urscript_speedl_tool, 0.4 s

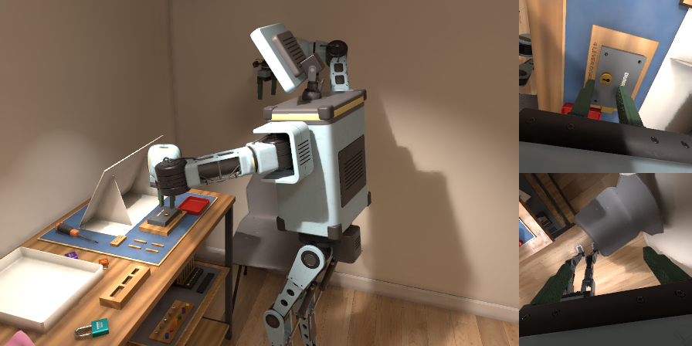R 51 469 2000, 0 100 0, 54 0 84, 110. L -332 775 1437, -2 100 0, -95 -2 30, 34. Base. Camera 1728, 1 40 92, 100 -3 0

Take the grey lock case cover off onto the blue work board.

speedl(in_tool([0.000, 0.000, 0.000, 0.00, 0.00, 0.00]), a=5) # right
rq_move(0) # right
speedl(in_tool([0.002, 0.002, 0.046, 0.00, 0.00, 0.00]), a=5) # left
rq_move(176) # left
set_base([0.000, 0.000, 0.000])
